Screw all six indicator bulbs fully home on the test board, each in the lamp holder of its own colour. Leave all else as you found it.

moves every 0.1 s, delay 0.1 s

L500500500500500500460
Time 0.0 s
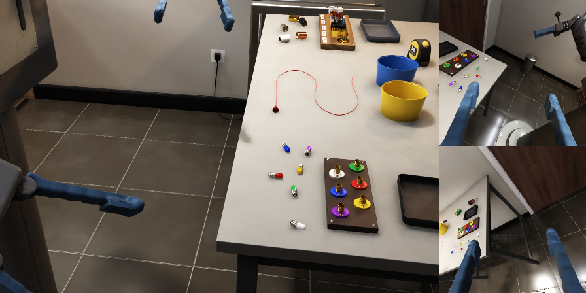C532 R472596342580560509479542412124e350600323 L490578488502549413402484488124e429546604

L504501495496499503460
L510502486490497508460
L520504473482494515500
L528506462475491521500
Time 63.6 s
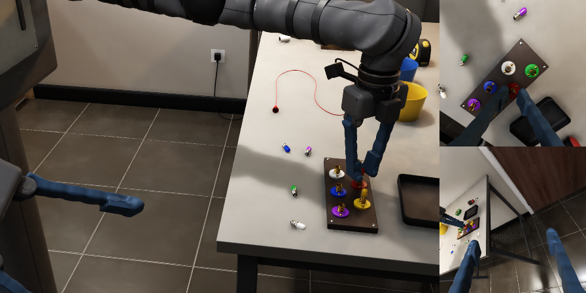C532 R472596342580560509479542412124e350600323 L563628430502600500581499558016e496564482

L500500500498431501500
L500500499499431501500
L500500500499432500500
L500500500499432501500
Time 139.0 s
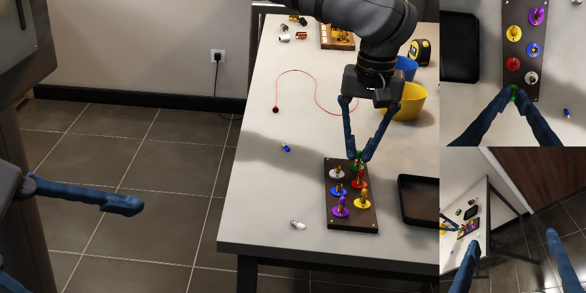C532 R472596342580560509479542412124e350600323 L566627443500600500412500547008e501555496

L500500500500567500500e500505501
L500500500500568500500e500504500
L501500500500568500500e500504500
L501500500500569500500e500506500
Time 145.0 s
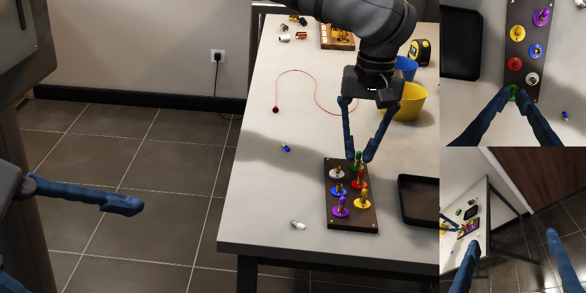C532 R472596342580560509479542412124e350599323 L566628444500600500403500525009e501554495

hold
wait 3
L500500500500523500500
L500500500500546500500
L500500500500564500500
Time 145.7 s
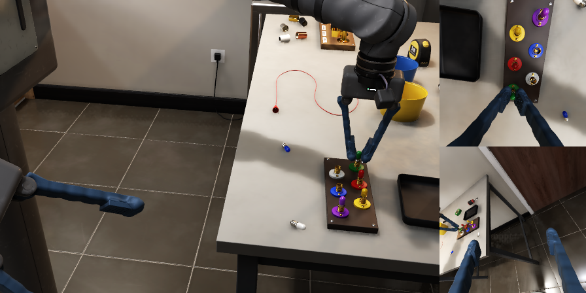C532 R472596342580560509479542412124e350599323 L566628444500600500405500531008e501554495

L500500500500568500500
L500500500500568500500
L500500500500568500500e500505499
L500500500500568500500e500504499
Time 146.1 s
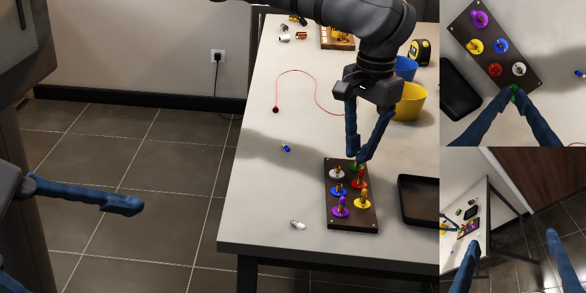C532 R472596342580560509479542412124e350600323 L566628444500600500464500593008e501558496

L500500500500569500500e500504499
L500500500500569500500e500506499
L500500500500569500500e500506499
L500500500500569500500e500506499
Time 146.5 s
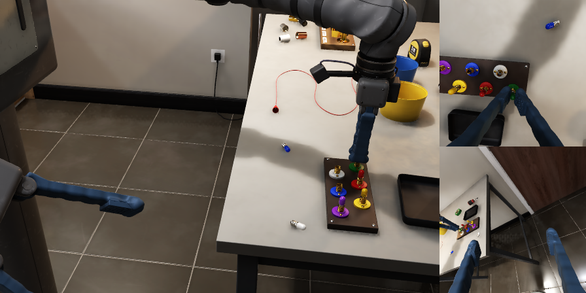C532 R472596342580560509479542412124e350600323 L566628444500600500545500589008e501560496

L500500500500569500500e500505499
L500500499500569500500
L500500499500568500500
L500500499500568500500
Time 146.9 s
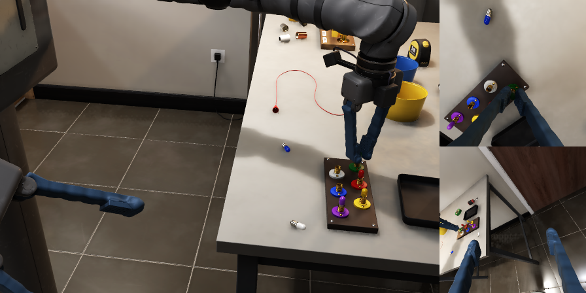C532 R472596342580560509479542412124e350599323 L566628444500600500596500526008e501562496

L500500499500568500500
L500500499500569500500
L500500500500569500500
L500500500499569500500e500503502
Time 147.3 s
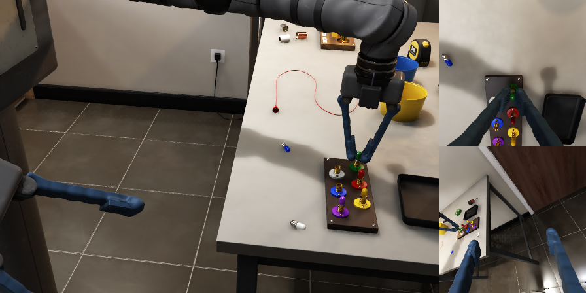C532 R472596342580560509479542412124e350599323 L566628444500600501585500447008e500564495

L500500500499569500500e500502502
L500500500500569500500e500502501
L500500499500568500500
L500500499500568500500
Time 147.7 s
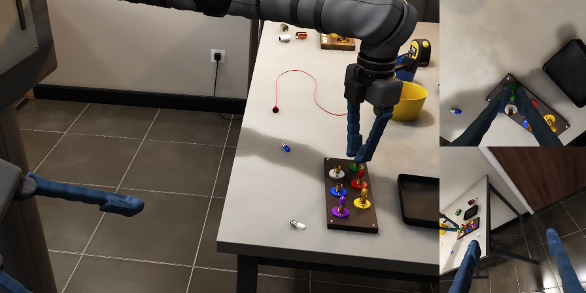C532 R472596342580560509479542412124e350599323 L566628444500600500527500404008e500565496

L500500500500568500500
L500500500500569500500
L500500500500565500510
L500500500499546500508
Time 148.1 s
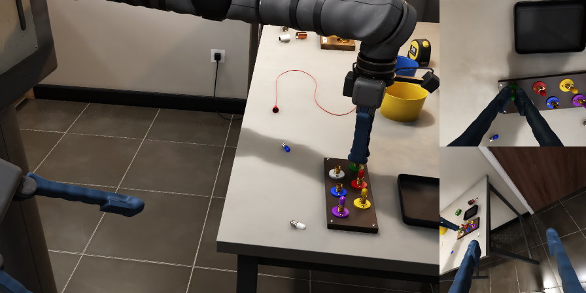C532 R472596342580560509479542412124e350599323 L566628444500600501439500421008e500567495

hold
L500500500500507500500
hold
hold
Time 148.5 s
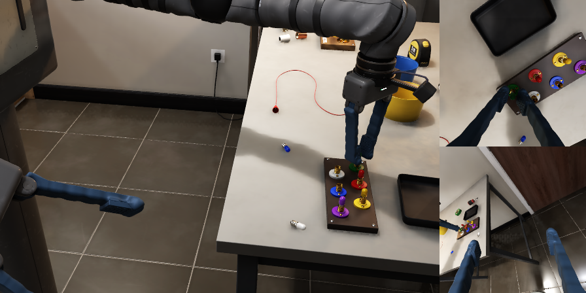C532 R472596342580560509479542412124e350599323 L566628444500600500418500442018e500568495

L500500500500496500500
L500500500500477500500e501495502
L500500500500454500500
L500500500500438500500
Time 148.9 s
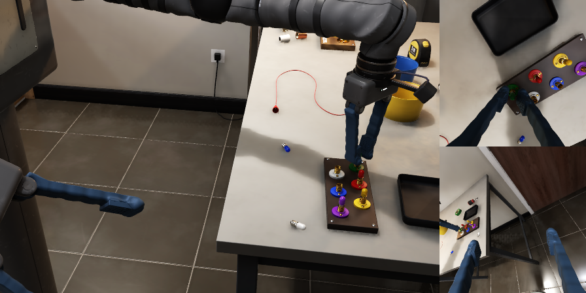C532 R472596342580560509479542412124e350599323 L566628443500600500427500432016e500566495

L500500500499432500500
L500499500499432500500
L500499501500431500500
L500500500500432500500
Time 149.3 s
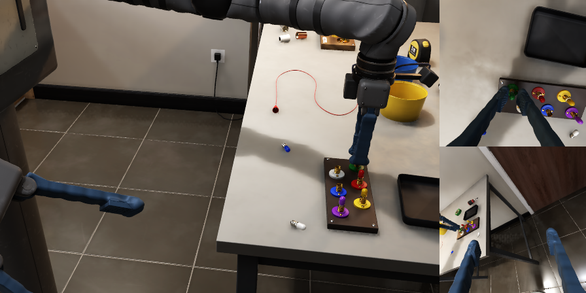C532 R472596342580560509479542412124e350599323 L566628444500600500489500401016e500566496

L500500499500431500500e501493500
L500500500500431500500e501492500
L500500500500431500500e501492500
L500500500500432500500e500494500
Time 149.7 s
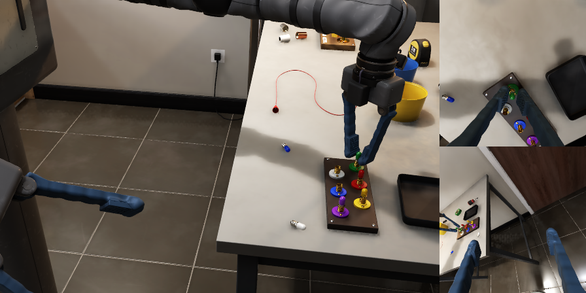C532 R472596342580560509479542412124e350599323 L566628444500600500574500432016e501563496

L500500500500432500500
L500500500500432500500
L500500500500431500500
L499500500499431500500
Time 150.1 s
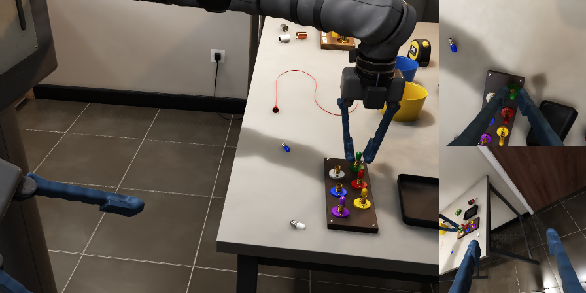C532 R472596342580560509479542412124e350599323 L566628444500600500600500498016e501562496

L499500500499431500500
L500500500499431500500e500492500
L500500500500431501500
L500500500500431501500
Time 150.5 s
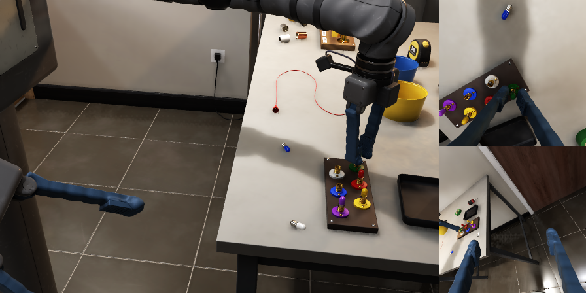C532 R472596342580560509479542412124e350599323 L566628443500600500561500580016e501560496

L500499500500432500500
L500500500500432500500
L500500500500432500500
L500500500500431500500e500491500
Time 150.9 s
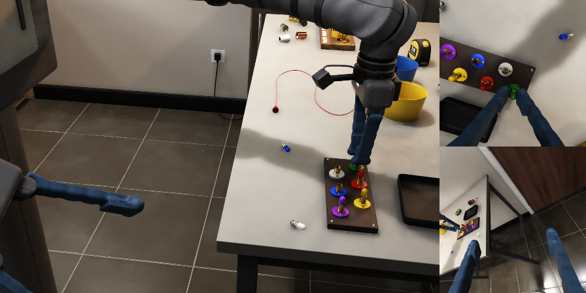C532 R472596342580560509479542412124e350599323 L566628443500600500493500600016e501558496

L500500500500431500500e500490500
L500499500500431500500
L500500500500435500500
L500500500500455500500
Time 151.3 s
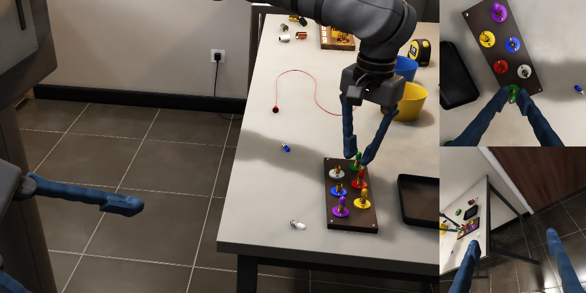C532 R472596342580560509479542412124e350599323 L566628444500600500415500553016e501555495

L500500500500477500500
hold
L500500500500499500484
hold
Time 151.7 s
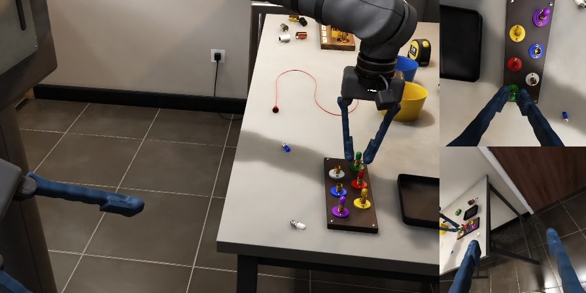C532 R472596342580560509479542412124e350599323 L566628444500600500403500525016e501555495

hold
hold
hold
hold
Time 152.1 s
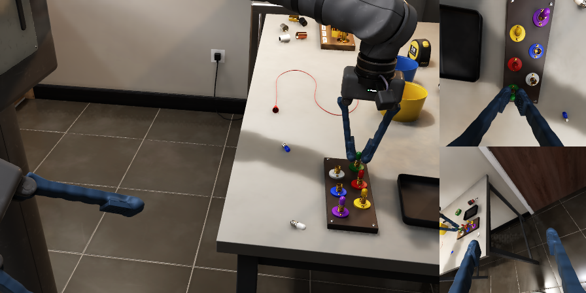C532 R472596342580560509479542412124e350599323 L566628444500600500403500526008e501555495

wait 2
L500500500500523500500
L500500500500546500500
L500500500499563500500
L500500500499567500500e500504502
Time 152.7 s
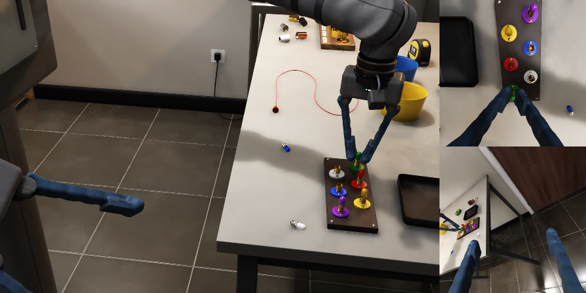C532 R472596342580560509479542412124e350599323 L566628444500600501412500547008e501556495

L500500500500568500500
L500500500500569500500
L501500500500569500500
L501500500500569500500
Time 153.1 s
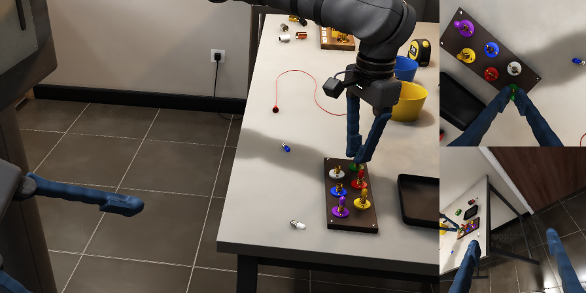C532 R472596342580560509479542412124e350600323 L566628444500600500474500597008e501558496

L501500500500569500500
L501500500500569500500
L501500499500568500500e500503499
L501500499500568500500
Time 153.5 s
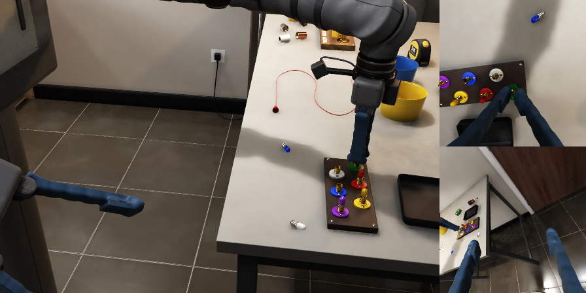C532 R472596342580560509479542412124e350600323 L566628444500600500554500584008e501561496

L500500499500568500500
L500500499500569500500
L500500499499569500500
L500500499499569500500
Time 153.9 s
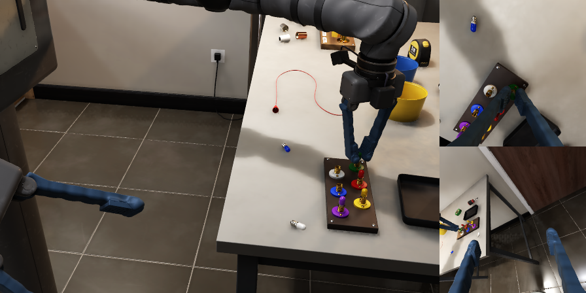C532 R472596342580560509479542412124e350599323 L566628444500600501599500517008e501562496

L500500499500569500500e500503500
L500500499500569500500e500502500
L500500499500569500500
L499500499500568500500
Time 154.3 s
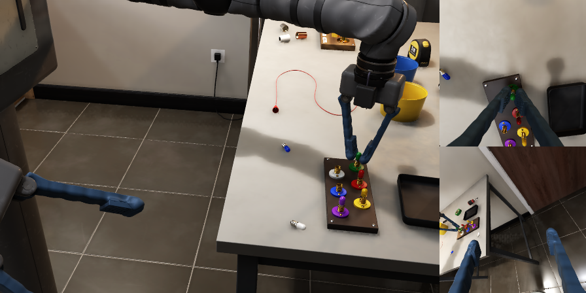C532 R472596342580560509479542412124e350599323 L566628444500600500579500438008e501564496

L499500499500568500500
L499500499500569500500
L499500499500569500500
L499500500500569500500e500503500
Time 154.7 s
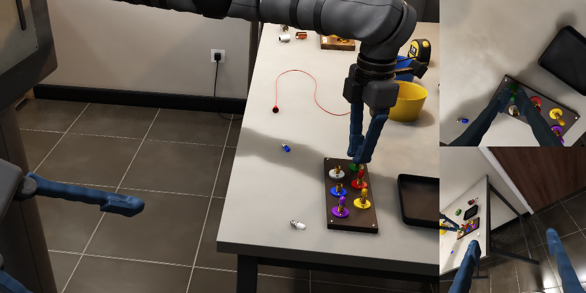C532 R472596342580560509479542412124e350599323 L566628444500600500497500400008e500566495

L499500500500569500500e500502500
L499500500500565501510e500501499
L499500500500546501508
hold
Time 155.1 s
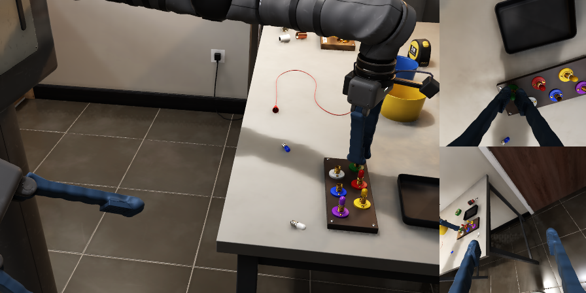C532 R472596342580560509479542412124e350599323 L566629444500600500432500427008e500567495

hold
hold
hold
L501500501500496500500
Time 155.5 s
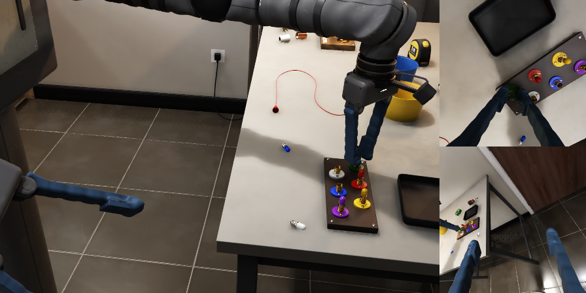C532 R472596342580560509479542412124e350599323 L566628443500600500418500443016e500567495

L500500500500477500500
L500500500500455500500
L500500500500438500500
L500500500500433500500
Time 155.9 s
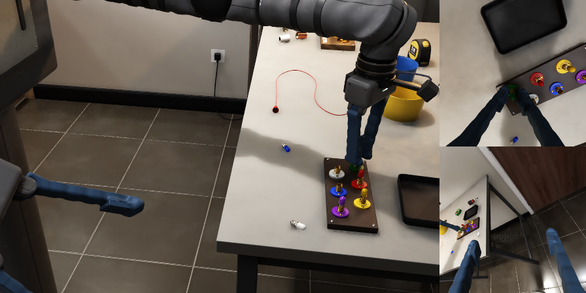C532 R472596342580560509479542412124e350599323 L566629444500600500441500419016e500567495

L500500500500431500500
L500500500500431500500e501494503
L500500500500431500500e501493503
L500500501500432500500e501493502
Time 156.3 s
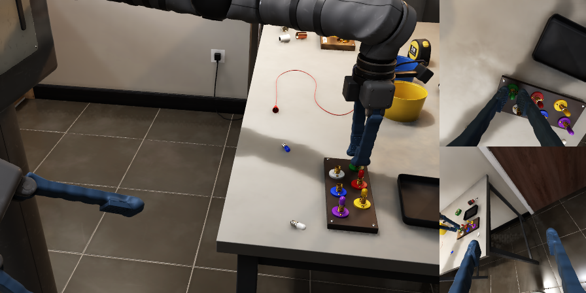C532 R472596342580560509479542412124e350599323 L566629444500600500520500402016e500565496

L500500500500432500500e501495500
L500500500500431500500e500495500
L500499499500431500500e500494499
L500500500500431500500
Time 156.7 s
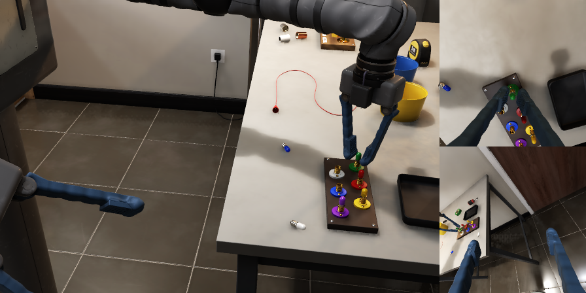C532 R472596342580560509479542412124e350599323 L566629444500600500580500440016e501564496

L500500500500432500500
L500500500500432500500
L500500500500432500500
L500500500500431501500
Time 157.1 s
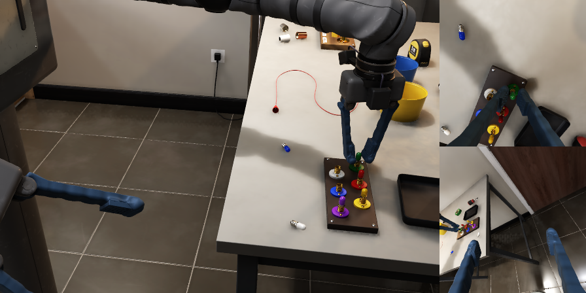C532 R472596342580560509479542412124e350599323 L566629444500600500598500519016e501562496

L499500500500431501500e500492500
L500500500500431500500
L500500500500431500500
L500500500500431500500
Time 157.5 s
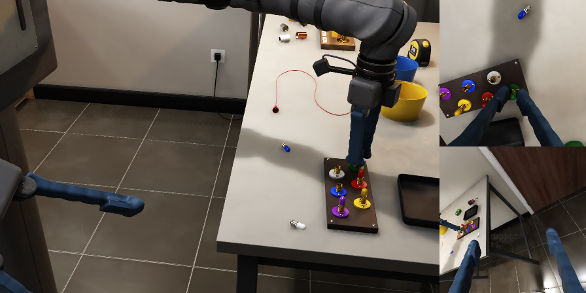C532 R472596342580560509479542412124e350599323 L566629444500600500552500585016e501560496

L500500500500431500500
L500500500500432500500
L500500500500432500500e500491501
L500500500499432500500
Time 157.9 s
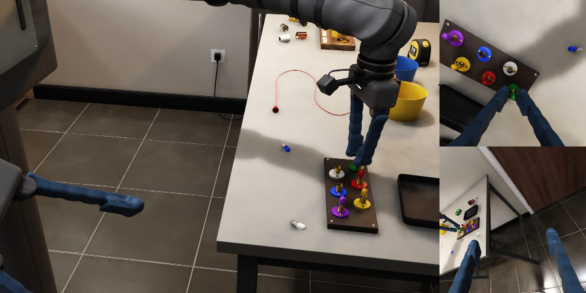C532 R472596342580560509479542412124e350599323 L566629444500600500462499593016e501558495

L500499500500431500500
L500500501500435500500
L500500500500454500500
hold
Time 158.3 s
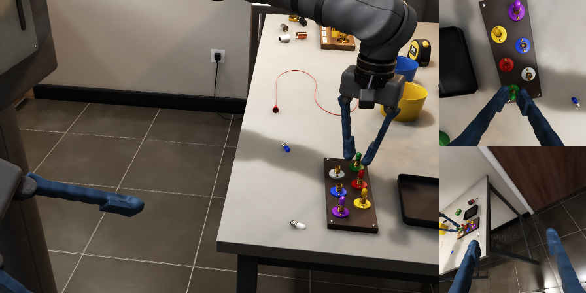C532 R472596342580560509479542412124e350599323 L566629444500600500407500537016e501556495

L500500500500493500500
L500500500500499500484
hold
hold
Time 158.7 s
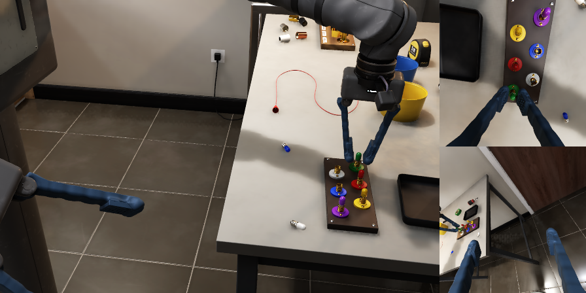C532 R472596342580560509479542412124e350599323 L566629444500600500403500525016e501555495

hold
hold
hold
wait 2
L500500500500523500500
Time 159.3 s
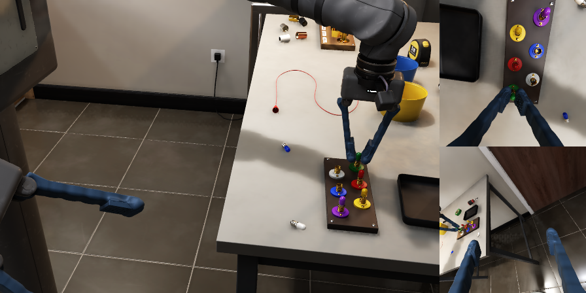C532 R472596342580560509479542412124e350599323 L566629444500600500403500526008e501556495

L500500500500546500500
L500500500500564500500e500504502
L500500500500568500500e500503502
L500500500500568500500
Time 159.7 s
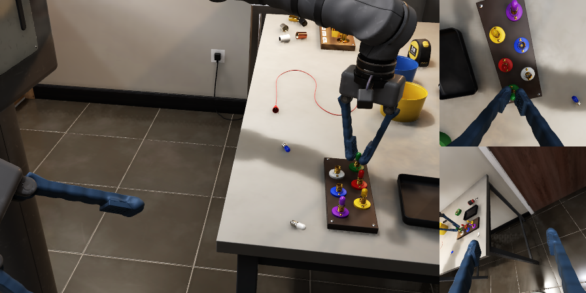C532 R472596342580560509479542412124e350599323 L566629444500600500423500564008e501557496

L500500500500568500500
L500500500500569500500
L500500500500569500500
L500499500500569500500
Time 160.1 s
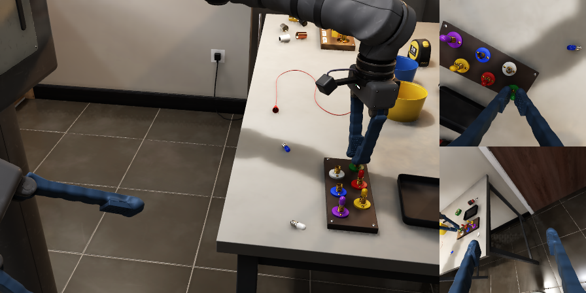C532 R472596342580560509479542412124e350599323 L566629444500600500505500600008e501559496

L500499500500568500500e500504499
L500499499500569500500e500503499
L500499499500569500500e500503498
L500499499500569500500e500505499
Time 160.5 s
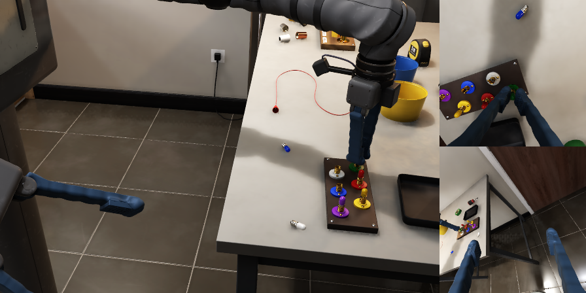C532 R472596342580560509479542412124e350599323 L566629444500600500570500571008e501561496

L500499499500568501500e499505499
L500499499500568500500e499505499
L500499499500569500500e499504499
L500499499500569500500
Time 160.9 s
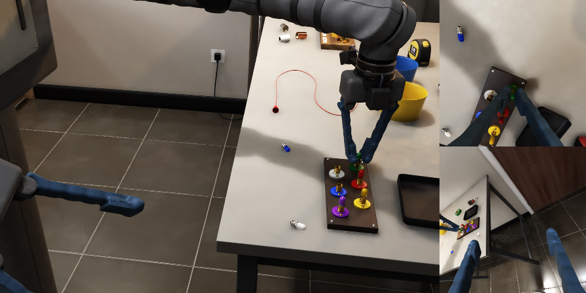C532 R472596342580560509479542412124e350599323 L566629444500600501599500486008e501563496

L500499499500569501500
L500499499500569500500
L500499499500569500500
L500499500500569500500
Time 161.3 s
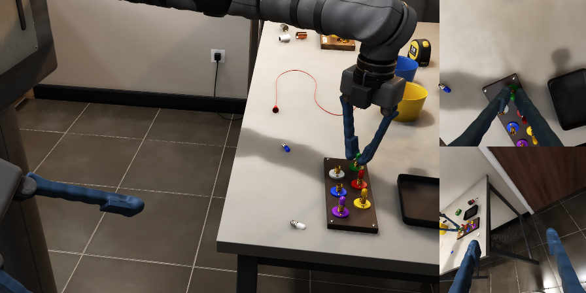C532 R472596342580560509479542412124e350599323 L566629444500600500564500423008e500565495

L500499500500569500500
L500499500500569500500e500501500
L500499500500569500500
L500500500500569500500
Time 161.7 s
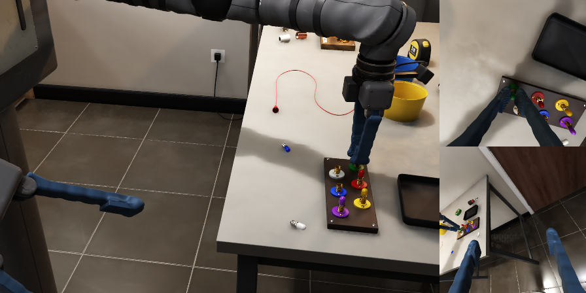C532 R472596342580560509479542412124e350599323 L566629444500600500487500401008e500567495

L500500500500565500511
L500500500500546500500
hold
hold
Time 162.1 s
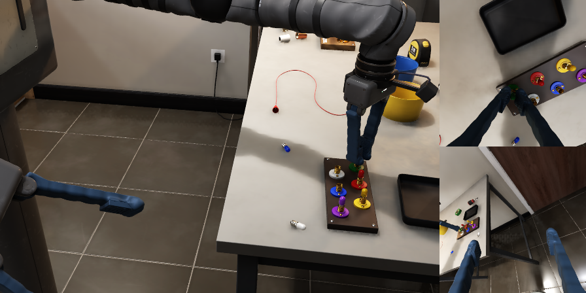C532 R472596342580560509479542412124e350599323 L566629444500600500420501440014e500568495

hold
hold
L500500500
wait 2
L500492503500501500504
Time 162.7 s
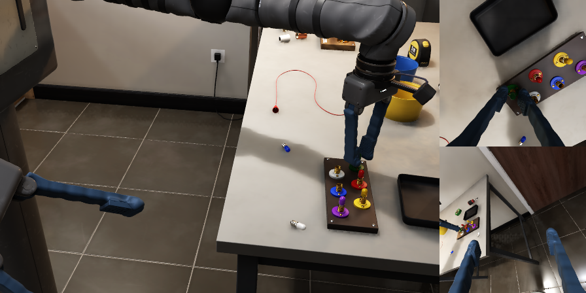C532 R472596342580560509479542412124e350599323 L566629444500600500419500442020e500568495

L499483508500501500540
L497475520499500500540
L495473532500500500540e506492542
L494474545500500499540e504493558
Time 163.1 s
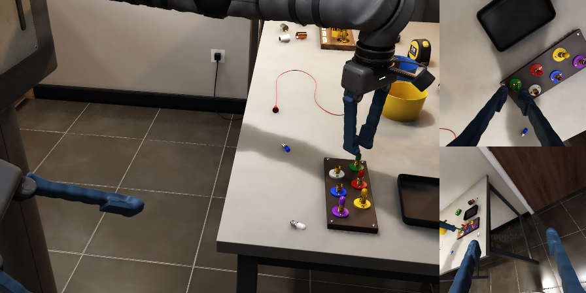C532 R472596342580560509479542412124e350600323 L565623447501600500418500442027e501566499

L493476554501500496540
L493480560501499493530
L492484562502500489500
L493487563502500486500
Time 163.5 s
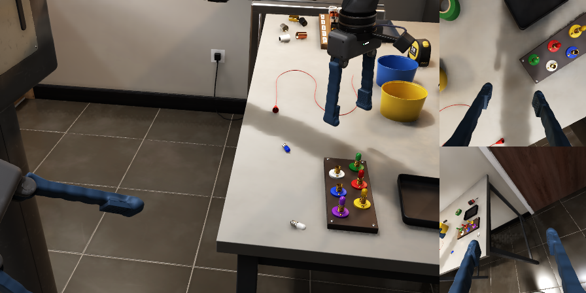C532 R472596342580559509479542412124e350600323 L564615466507600501419506442089e502565521

L493488563503500484500
L493489564503500483500
L493490563503500481500
L493491563503500480500
